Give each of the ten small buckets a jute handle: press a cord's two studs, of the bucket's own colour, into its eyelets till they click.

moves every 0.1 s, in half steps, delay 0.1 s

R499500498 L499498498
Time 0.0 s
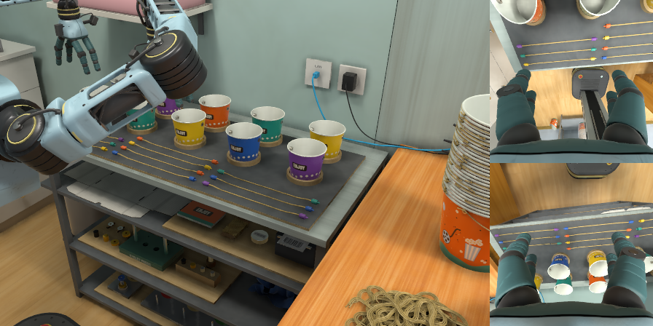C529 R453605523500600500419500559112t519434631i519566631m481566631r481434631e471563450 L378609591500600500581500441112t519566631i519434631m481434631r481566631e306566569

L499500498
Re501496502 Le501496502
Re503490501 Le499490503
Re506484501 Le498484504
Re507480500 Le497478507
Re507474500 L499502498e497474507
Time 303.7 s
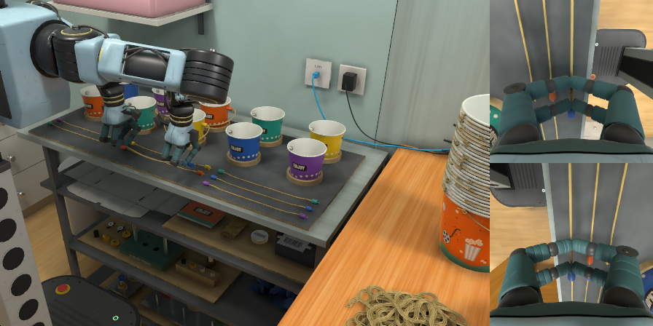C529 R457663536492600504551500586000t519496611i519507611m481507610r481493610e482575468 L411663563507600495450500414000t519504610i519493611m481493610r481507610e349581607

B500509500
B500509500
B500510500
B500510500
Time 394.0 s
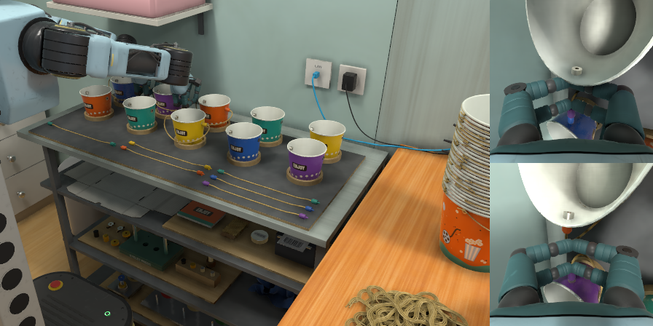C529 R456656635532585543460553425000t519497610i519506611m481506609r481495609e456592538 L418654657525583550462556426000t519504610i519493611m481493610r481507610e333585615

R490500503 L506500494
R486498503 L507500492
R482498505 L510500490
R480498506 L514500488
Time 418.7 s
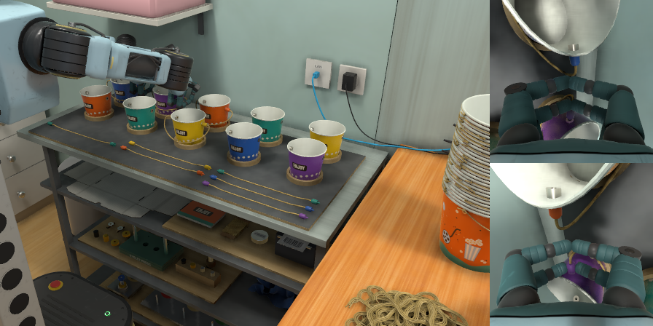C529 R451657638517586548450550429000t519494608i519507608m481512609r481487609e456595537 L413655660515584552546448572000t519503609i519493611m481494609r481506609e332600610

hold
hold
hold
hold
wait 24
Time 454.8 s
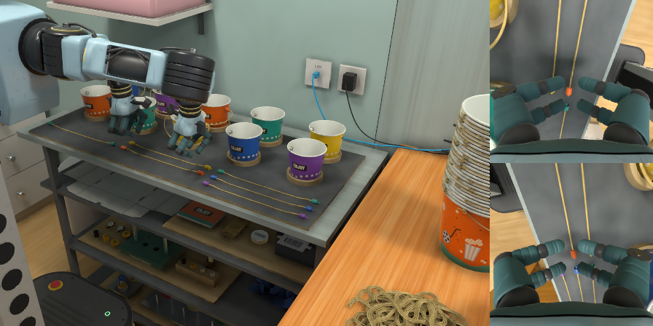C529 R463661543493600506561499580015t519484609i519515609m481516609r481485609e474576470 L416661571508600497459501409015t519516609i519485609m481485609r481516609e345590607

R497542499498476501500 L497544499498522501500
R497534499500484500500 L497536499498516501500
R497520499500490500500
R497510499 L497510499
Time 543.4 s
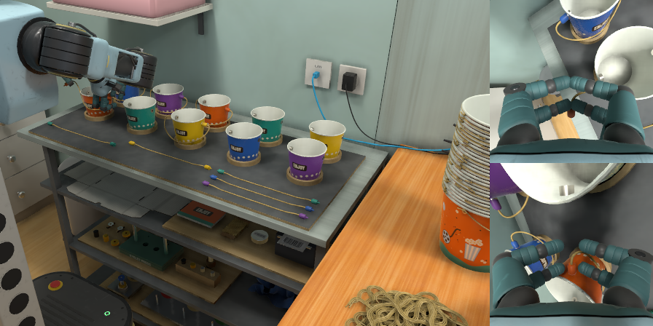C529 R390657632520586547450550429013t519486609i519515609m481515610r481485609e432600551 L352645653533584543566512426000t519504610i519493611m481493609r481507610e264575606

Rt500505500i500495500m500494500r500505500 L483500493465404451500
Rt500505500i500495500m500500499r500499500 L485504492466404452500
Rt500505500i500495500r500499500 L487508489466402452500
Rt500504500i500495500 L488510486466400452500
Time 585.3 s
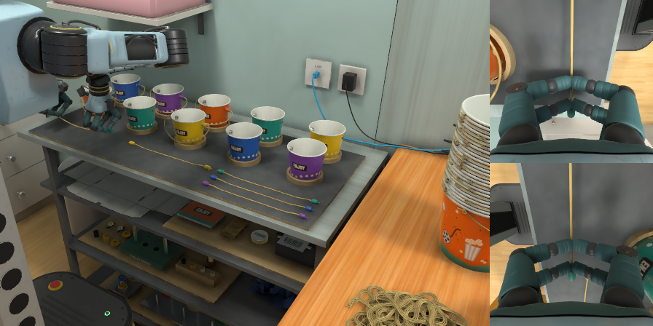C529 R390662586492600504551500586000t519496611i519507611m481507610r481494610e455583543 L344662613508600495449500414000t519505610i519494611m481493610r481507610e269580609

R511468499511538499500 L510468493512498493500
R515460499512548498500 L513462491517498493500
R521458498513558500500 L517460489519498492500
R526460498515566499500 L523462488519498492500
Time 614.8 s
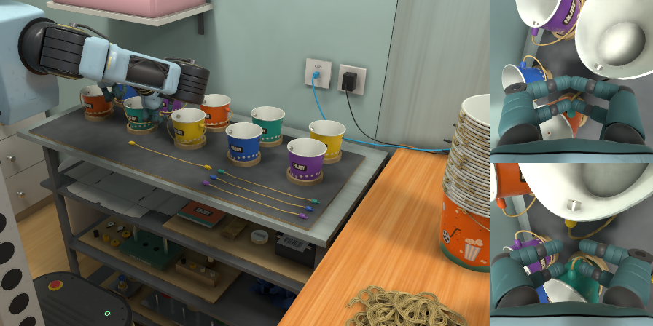C529 R436657607521585548461552424018t519483609i519517609m481517609r481483609e467597519 L397647629529584546515543411000t519505610i519494611m481493610r481507610e307588619

R484502504503506514500 L485486497468406449500
R486502503503506514500 L482488496467404447500
R488500502502506512500t500505500i500495500m500495500r500505500 L480490497467402447500
R489500501503504510500 L480494497467404447500t500496497
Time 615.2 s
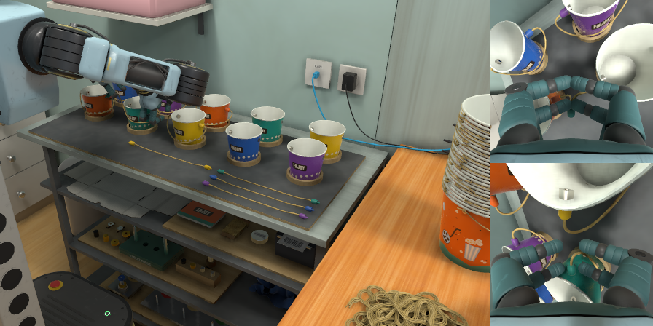C529 R433657607517586548455550426016t519484609i519516609m481516609r481484609e467598519 L394645628529584546566517427000t519505610i519494611m481493610r481507610e303593617

Rt500505500i500495500m500495500r500505500 L482498496468406449500
Rt500505500i500495500m500495500r500505500 L481502494468404449500
Rt500505500i500495500m500499500r500501500 L482504491468404449500
Rt500505500i500495500m500501500r500499500 L485508488468400449500
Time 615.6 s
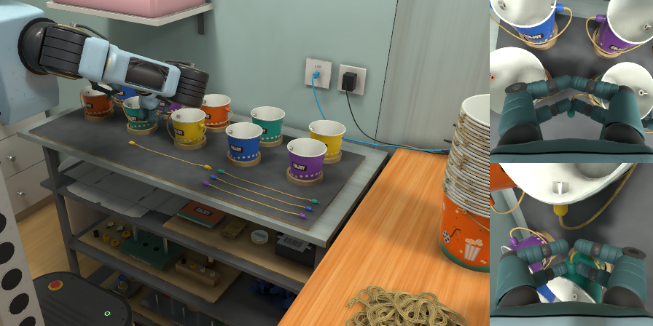C529 R432657608515586549453550427003t519491609i519510609m481512610r481487610e467598518 L392645628529584546594484470000t519505609i519494611m481493610r481507610e300599615

Rt500505500i500495500 L485512485471400450500
Rt500500499i500499499m500497499r500503499 L488514481472402451500
Rt500500498i500498497m500494497r500506497 L490516481476406454500e506540477
Rt500499499i500499498m500496498r500504498 L492516481478414459500
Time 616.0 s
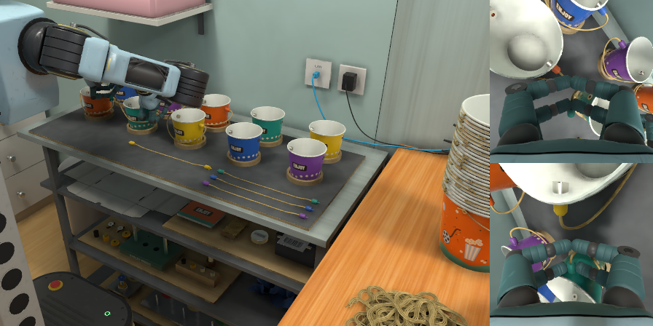C529 R432657608515586549453550427000t519493608i519507609m481512609r481488609e467598518 L390647625526584548587458525000t519505609i519494611m481493610r481507610e300606611

Rt500501499i500498498m500496497r500504497 L495518482482422462500
Rt500500501i500500499m500497498r500503498 L496518488486434469500e510524485
Rt500501499i500498498m500495497r500505497 L497522490489446474500e511510494
Rt500501500i500500499m500497499r500503499 L499524498491456482500e513498502
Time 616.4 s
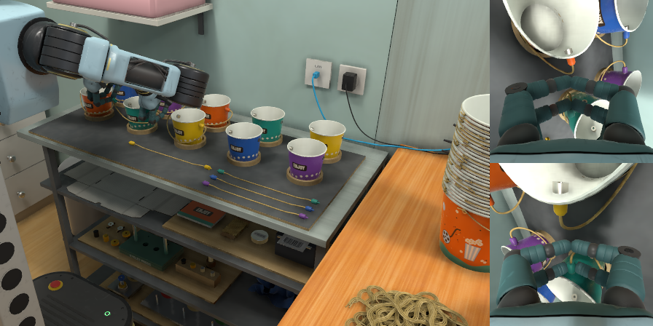C529 R432657608515586549453550427000t519493608i519507608m481512609r481488609e467598518 L389650623523584550562448559000t519505609i519494611m481493610r481507610e301611608

Rt500501499i500498499m500495497r500505497 L503526505493464486500e514492506
Rt500500501i500499500m500497498r500503498 L507524512493474490500e514494506
Rt500499500i500499500 L510520515494482494500
L513514520
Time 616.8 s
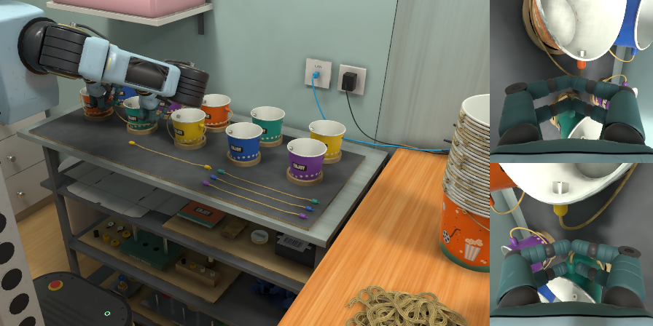C529 R432657608515586549453550427000t519493608i519507608m481512609r481488609e467598518 L390654625520584550547447571000t519505609i519494611m481493610r481507610e303610609

Rt500501499i500499499m500496498r500504498 L517508523499496498500
Ri500498498m500495497r500505497 L517504523
L516502521
Rt500500501i500499500m500497498r500503498
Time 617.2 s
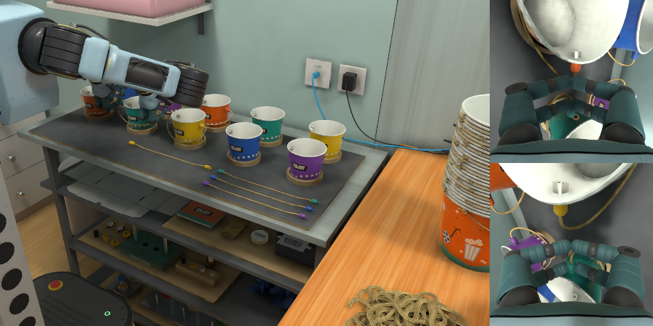C529 R432657608515586549453550427000t519493608i519506607m481512609r481488609e467598518 L392655629519585550546447572000t519505609i519494611m481493610r481507610e306610609

Rt500500501i500500501
Rt500501500i500499500
Rt500501499i500499499m500496498r500504498
Ri500498498m500495497r500505497
Rt500501499
Rt500500499i500500499m500497498r500503498
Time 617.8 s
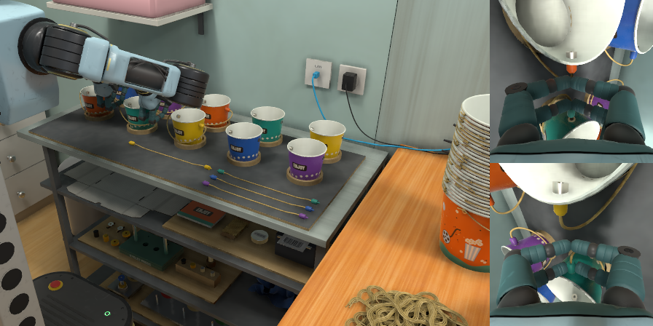C529 R432657608515586549453550427000t519493608i519507608m481512609r481488609e467598518 L393655630520585550546447572000t519505609i519494611m481493610r481507610e306610609

Rt500499500
Rt500499500
Rt500501500i500499500m500496498r500504498
Rt500502499i500498499m500495497r500505497
hold
hold
Rt500500501i500499500m500497498r500503498
Ri500499500
Ri500499500
Rt500500499i500500499
Rt500501498i500498498m500496497r500505497
hold
hold
Rt500500501i500500501m500497498r500503498
Ri500500501
hold
Rt500501499i500499499r500504498
Ri500498498m500495497r500505497
hold
Rt500501499
Rt500500501i500500499m500497498r500503498
Rt500500501i500500501
Rt500501500i500499500
Rt500501499m500496498r500504498
Ri500498498m500495497r500505497
Rt500500499i500500499m500497498r500503498
hold
hold
Rt500501500i500498500m500496498r500504498
Rt500501499i500498499m500495497r500505497
Ri500498499
Rt500500501i500500499m500497498r500503498
Rt500500501i500500499
Ri500499500
Rt500501499i500498499m500496497r500504497
Rr500505497
hold
Ri500500499m500497499r500503499
Ri500499500
Ri500499500
Ri500499500m500497498r500503498
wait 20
L500498500
L503498501
hold
L504498498
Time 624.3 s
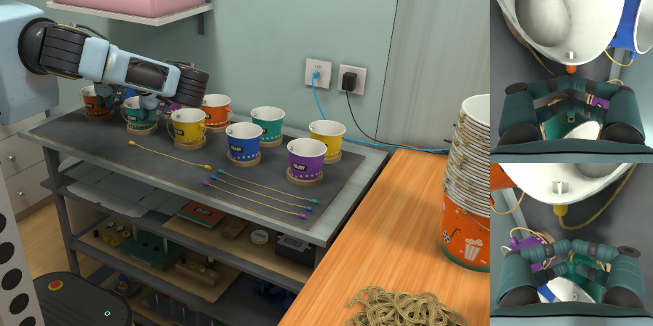C529 R432657608515586549453550427000t519493608i519507608m481512609r481488609e467598518 L393655630520585550546447572000t519505609i519494611m481493610r481507610e307610609

L504498495
L506498494
L506500494
L506500494
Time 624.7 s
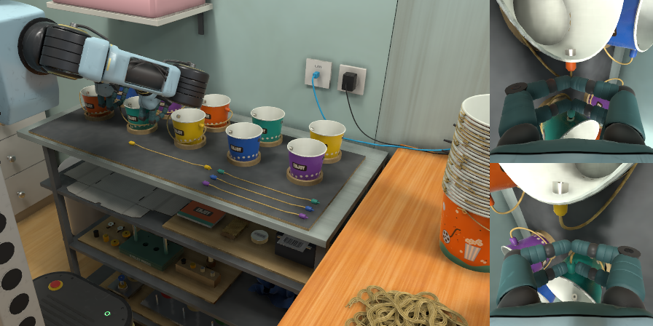C529 R432657608515586549453550427000t519493608i519507608m481512609r481488609e467598518 L394655629519585550546447572000t519505609i519494611m481493610r481507610e307610609

hold
hold
L501498497
hold
hold
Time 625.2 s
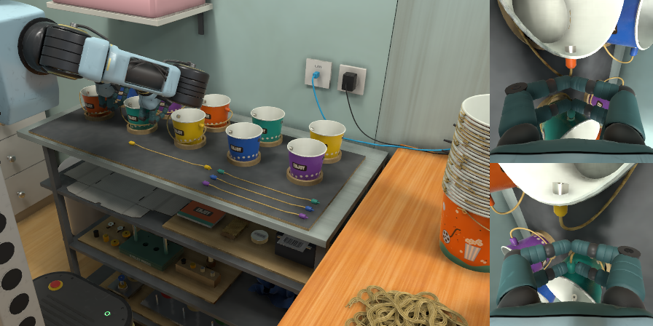C529 R433657608515586549453550427000t519493608i519507608m481512609r481488609e467598518 L395655629520585550546447572000t519505609i519494611m481493610r481507610e308610609

hold
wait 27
L503498496501502502500t500494496i500511492m500509494r500491494
R496500500 L504498495t500491493i500515487m500513489r500487489
L506498494t500490492i500516485m500515487r500486487
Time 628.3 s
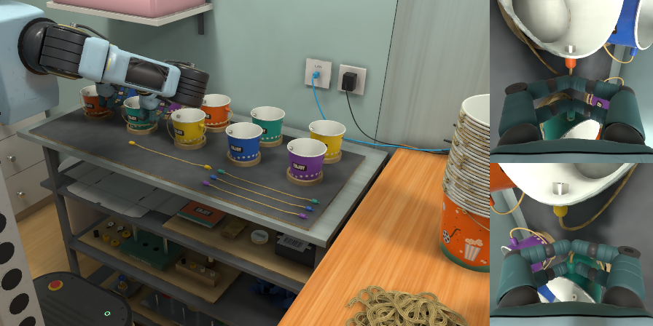C529 R433657608515586549453550427000t519493608i519507608m481512609r481488609e467598518 L395655629520584550546447571000t519504609i519494611m481494610r481506610e308610609

R494500501 L508500494500502500500i500516485
R492498502 L510500493m500514488r500486488
R488498504 L510500490
R487498505 L512500489
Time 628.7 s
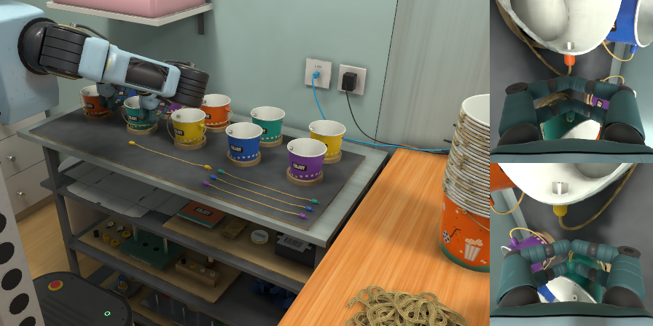C529 R432657608515586549453550427000t519493608i519507608m481512609r481488609e467598518 L396655629520585550547447571000t519504609i519494611m481495609r481506609e309610609

R485498506 L512498489e516490505
R483498507 L514498488e516486509
R482498505e493498517 L514498488e516484509
Le514488506
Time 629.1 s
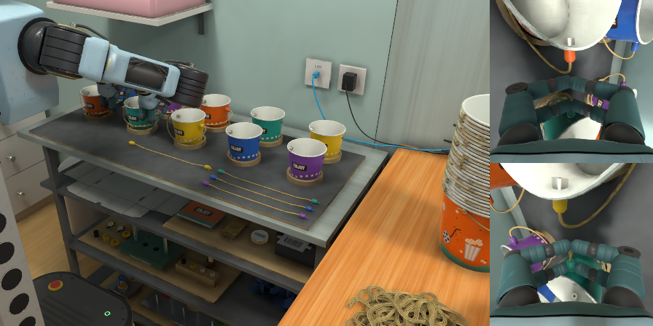C529 R432657608515586549453550427000t519493608i519507608m481512609r481488609e467599519 L396655628520585550547447571000t519504609i519494611m481494609r481505609e310609610

R484498504
hold
hold
hold
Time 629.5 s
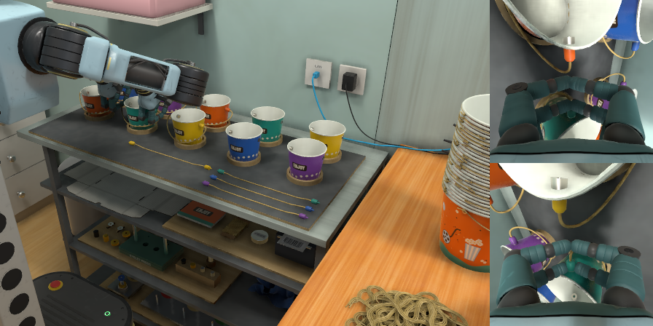C529 R432657608515586549452550427000t519493608i519507608m481511608r481488609e467598519 L397656628520585550547447571000t519504609i519494611m481494609r481505609e310607611

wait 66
R487498505t500499500i500501500m500498499r500502499 L507498492t500493494i500514487m500512490r500488490
R488498504t500495501i500505501m500501500r500500499 L505498493t500500497i500505493m500504495r500497495
R494498501t500492501i500509501m500504501r500497500 L503498496t500509500i500494497m500494499r500506499
R498498496t500492501i500509501m500506501r500496500 L499498498t500511501i500490499m500491500r500510500
R503494494500500496500m500506501r500495500 L497494499i500491500m500491500r500510501
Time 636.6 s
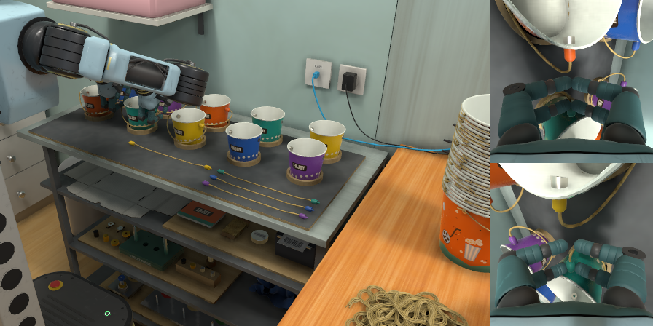C529 R431657608514586549453550427012t519486609i519514609m481514609r481486608e467598519 L397655628521585549547447571005t519511608i519490609m481489609r481511609e310607611

R511488487500502491500r500496501 L491490500501498497500m500492500r500508501
R517472480500502482500m500501500 L489480497500500491500m500497500r500503500
R519458472499502478500r500500501 L486468491499500485500r500500499
R520450465499498476500r500501500 L481460485497504486500m500501500r500498500
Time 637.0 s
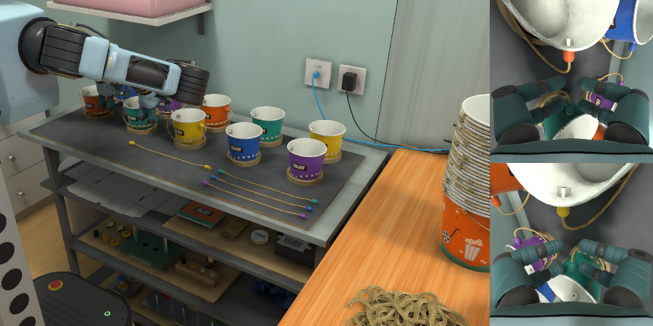C529 R433655606519585549455552427017t519483609i519517609m481517609r481482609e467597518 L396654628522584549546446571015t519516609i519485609m481483609r481517609e309607611

R517448459496490480500t500501500i500499500 L475454484498512492500
R512444451483464477500t500503498i500496498m500497498r500503498 L462450479499538512500m500501500r500499500
R508444442473438474500t500501500i500499500m500499500r500501500 L452446478503566530500
R505452436463416470500m500499500r500501500 L453452471506588545500
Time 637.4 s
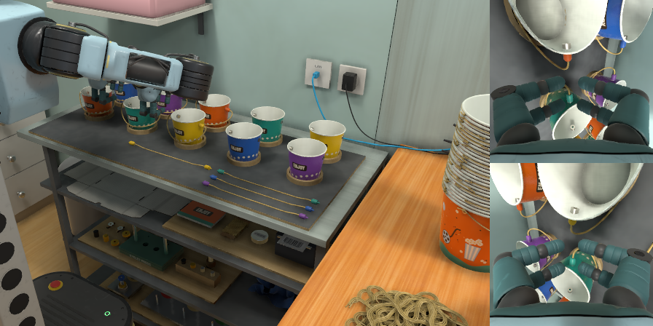C529 R436645599524585547473553419013t519485608i519515609m481516608r481484608e471591514 L391646625529585545557447563015t519516609i519484609m481484609r481516609e300603613

R504468435461406469500 L462466463508598550500
R505482436463404468500 L478482455510600549500
R507494437463402470500 L494494446509598547500
R510500438466402470500e515462460 L506500438508596545500
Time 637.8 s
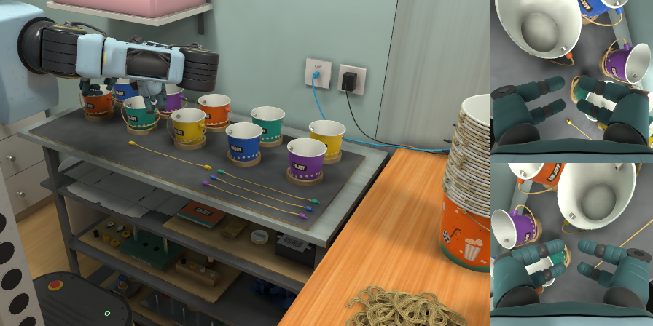C529 R437642589517590540526535410015t519485609i519516609m481516609r481484609e475584507 L386642619527590534591465521015t519516609i519484609m481484609r481515609e297596616

R510504438467402472500 L515504433508596541500
R513506439469402476500 L521506432507598539500
R511510440470402477500 L525508432505600536500
R514512445473400478500 L527510436504602534500
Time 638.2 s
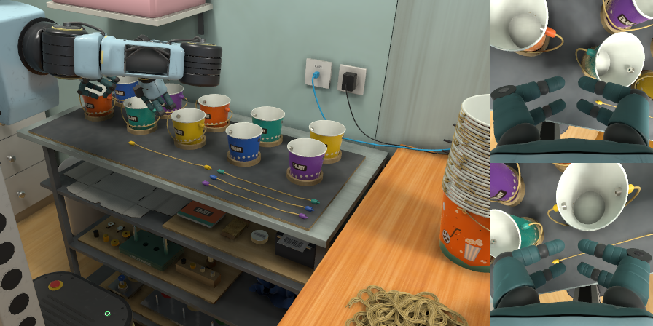C529 R439643579511594532573514433015t519485609i519516609m481516609r481484609e477579500 L389643608522594525594487469015t519516609i519484609m481484609r481515609e305593618

R515514447474398480500 L527514440503602532500
R518518449475392484500 L529518444502608529500
R522526448475386486500 L531526443501612527500
R526532446477382487500 L530532441500618525500
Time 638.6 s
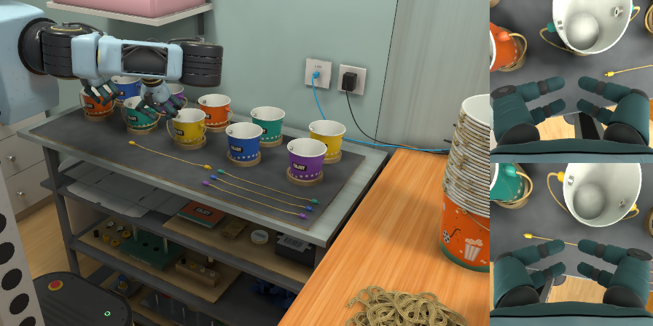C529 R442646570505597523599499483015t519485609i519516609m481516609r481484609e478577494 L394646599517597515563501422015t519516609i519484609m481484609r481515609e313591618

R527538445478380489500e501492463 L530538441498620522500
R526542446483382493500 L526540443496618518500
R523542449484388495500 L520542449494610514500
R518540457487404498500 L514540459495596512500
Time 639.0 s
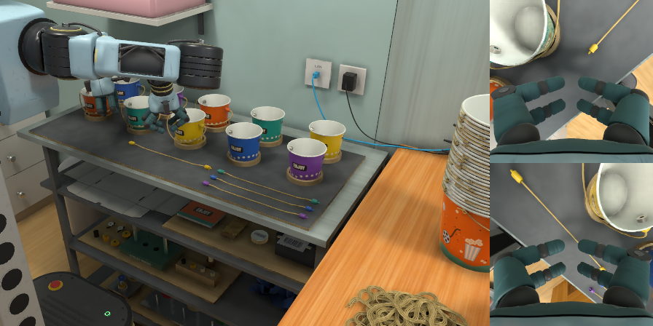C529 R446652562498599513589496546015t519485609i519516609m481516609r481484609e478577488 L399652589512599505503504400015t519516609i519484609m481484609r481515609e322591617

R512536467490420498500 L509536470495580507500
R505534479493438499500 L503534480496562505500
R499530489496450500500 L499530489496550502500
R495528496496460500500 L497530495498538501500
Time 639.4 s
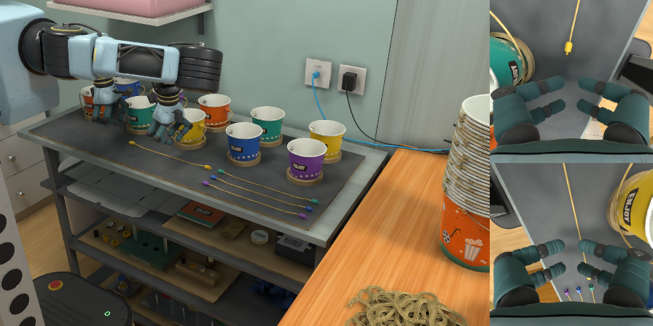C529 R447657558494600508567498574015t519485609i519516609m481516609r481484609e477577486 L400657586509600498468501405015t519516609i519484609m481484609r481515609e325591616

R496526497496468502500 L496528497498532501500
R496522497498476501500 L499522498498524501500
R499518498500484500500 L497516499498518501500
R497510499500490500500 L497510499
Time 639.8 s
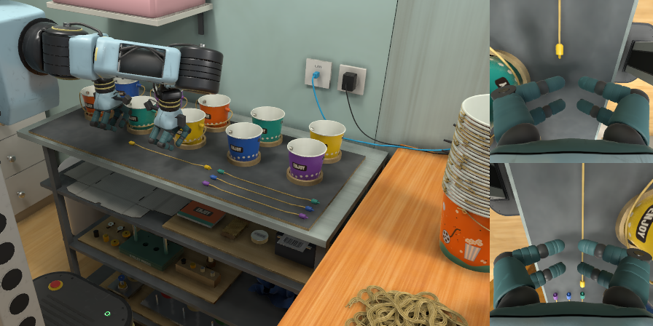C529 R447662557492600505552500585015t519485609i519516609m481516609r481484609e477579488 L400662585507600496451500413015t519516609i519484609m481484609r481515609e326593615

hold
hold
hold
hold
B500498500
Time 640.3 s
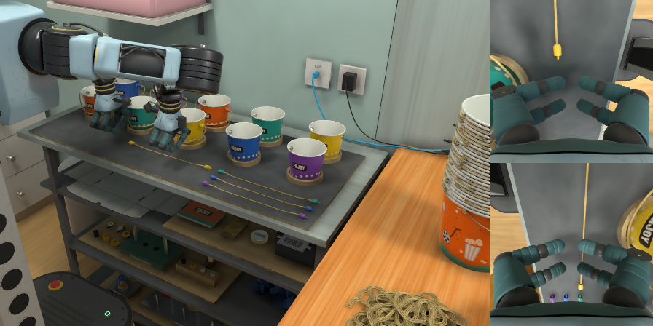C529 R447663557492600504550500586015t519485609i519516609m481516609r481484609e477579489 L400663585507600495449500414015t519516609i519484609m481484609r481515609e326593615

B500492500
B500484500
B500474500
B500466500
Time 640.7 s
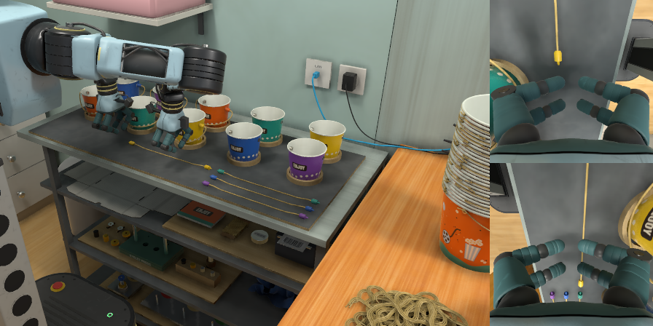C529 R450662555493600504550500586015t519485609i519516609m481516609r481484609e480579487 L403663583507600495449500414015t519516609i519484609m481484609r481515609e328593613

B500458500
B500451500
B500445500
B500440501
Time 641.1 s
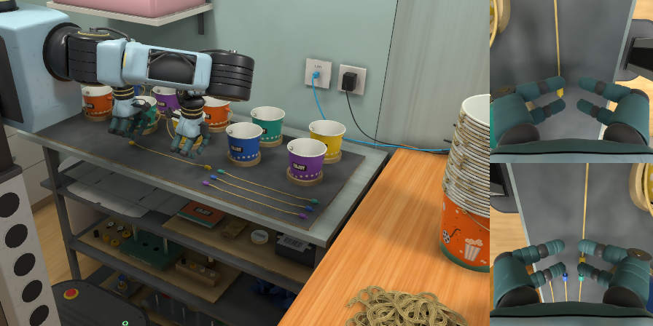C529 R468663545492600504550500586015t519485609i519516609m481516609r481484609e499579476 L421663573507600495449500414015t519516609i519484609m481484609r481515609e347593602

B500436501
B500433500
B500432500
B500431500
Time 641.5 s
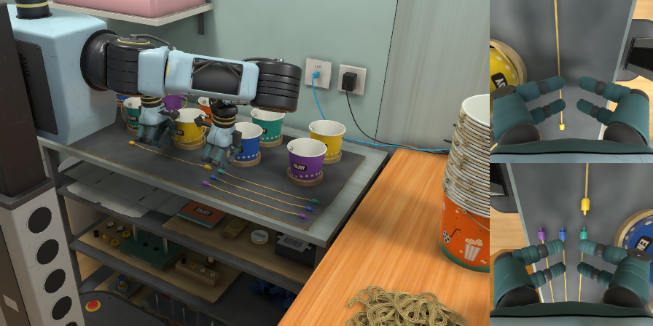C529 R489663533492600504550500586015t519485609i519516609m481516609r481484609e516579466 L441663561507600495449500414015t519516609i519484609m481484609r481515609e364593592

B500432501
B500435500
B500439500
B500443500
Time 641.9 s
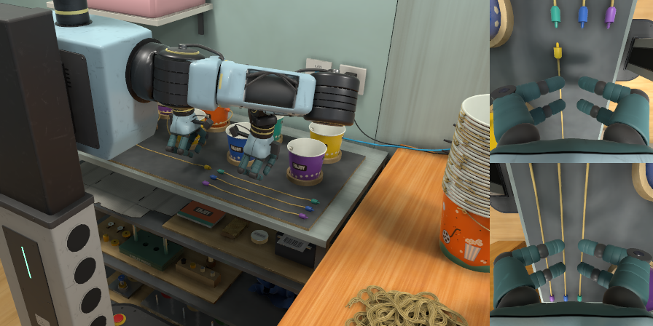C529 R515663517492600504550500586015t519485609i519516609m481516609r481484609e545579449 L468663545507600496449500414015t519516609i519484609m481484609r481515609e394593575

B500448501
B500455500
B500462500
B500470500
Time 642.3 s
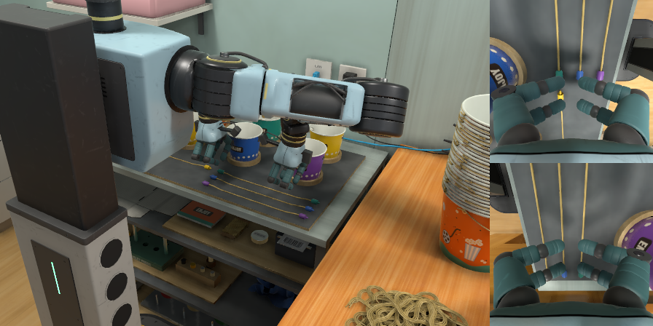C529 R532663508492600505550500586015t519485609i519516609m481516609r481484609e562579440 L484663536507600496449500414015t519516609i519484609m481484609r481515609e410593565

B500479500
B500489500
hold
hold
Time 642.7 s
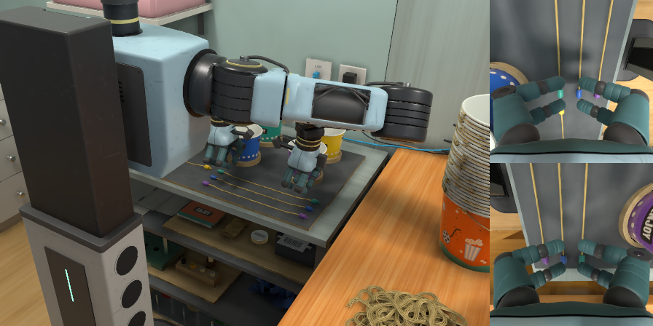C529 R537663505492600505550500587015t519485609i519516609m481516609r481484609e567579437 L489663533507600496449500414015t519516609i519484609m481484609r481515609e415593563

hold
hold
hold
R504506503 L503506501
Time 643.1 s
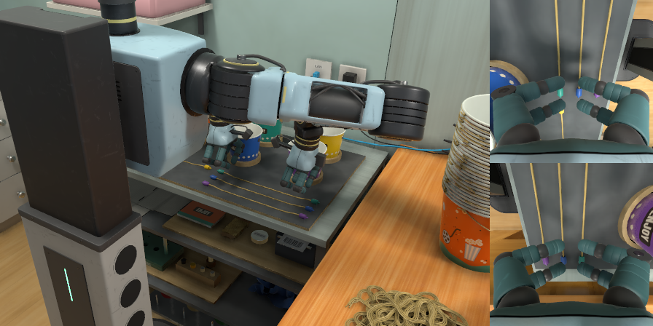C529 R536663505492600504550500587015t519485609i519516609m481516609r481484609e567579437 L489663533507600495450500414015t519516609i519484609m481484609r481515609e415593562

R505512506 L505512504
R510518511 L508520507
R515522510 L511524508
R515522512 L512522505
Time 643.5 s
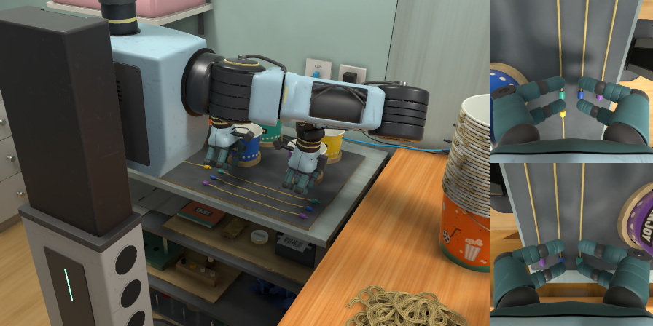C529 R538665506492600504550500586015t519485609i519516609m481516609r481484609e567580438 L490665534507600495450499414015t519516609i519484609m481484609r481515609e416594562

R512520510502502499500 L509518504
R508512507 L505512502
hold
hold
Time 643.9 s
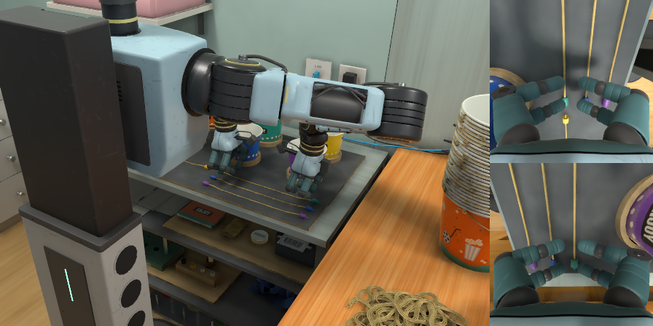C529 R540668508492600505551500586015t519485609i519516609m481516609r481484609e567581439 L492668534507600495450499414015t519516609i519484609m481484609r481515609e417595561

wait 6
R496498500
L496498502
hold
hold
hold
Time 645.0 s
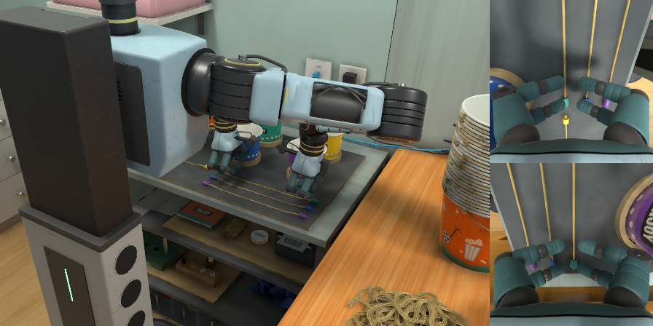C529 R540668508492600505551500586015t519485609i519516609m481516609r481484609e567581440 L492668535507600495450500414015t519516609i519484609m481484609r481515609e417595561

R498506501 L498508501
R498514501 L499516503
R497524504498498501500 L500526504502502499500
R497530504 L500530509
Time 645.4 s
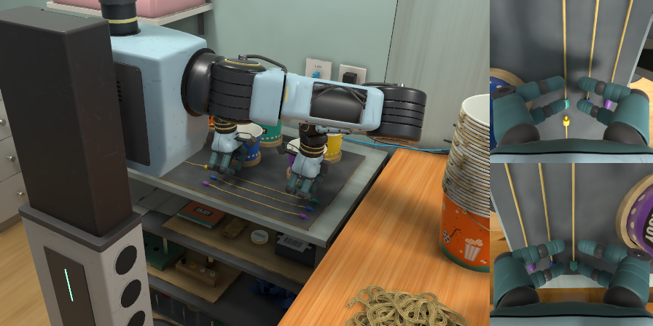C529 R540670508492600505551500586015t519485609i519516609m481516609r481484609e567582440 L492670535507600496449500414015t519516609i519484609m481484609r481515609e417596561

R498530505 L499528507
R499524503 L499524507
R498516501 L499516503499500498500
hold
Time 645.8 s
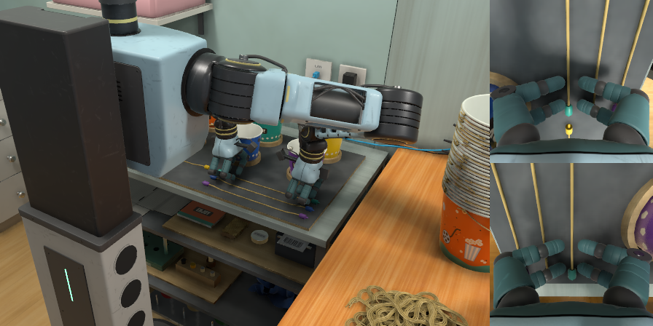C529 R540674509492600504550501587015t519485609i519516609m481516609r481484609e566583443 L492674536507600496449500414015t519516609i519484609m481484609r481515609e418598560

hold
Rt500505500i500495500m500496501r500504501 Lt500495500i500505500m500505501r500495501
hold
Rt500505500i500495500m500496501r500504501 Lt500495500i500505500
